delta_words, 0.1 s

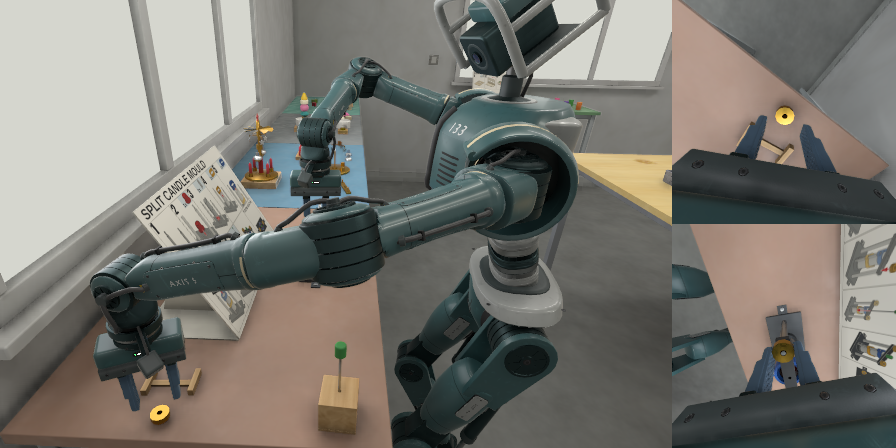R -39 400 829, 1 100 0, -100 1 -3, 27. L -272 510 430, 1 100 0, -93 1 -38, 48. Base. Camera 558, 1 44 90, 100 -2 0

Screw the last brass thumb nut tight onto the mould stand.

R left 2 near 5 cw 28 close 8 L left 1 down 1 near 1 tipaway 0 B500500500
